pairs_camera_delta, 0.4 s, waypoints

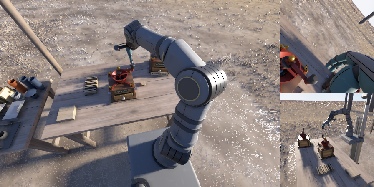R -58 -210 622, 0 58 81, -20 -80 57, 70, tips 12 -2 105, 18 80 105, 3 80 105. Base. Head -11 54. Camera 1524, 0 -58 -81

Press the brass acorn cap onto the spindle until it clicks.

done
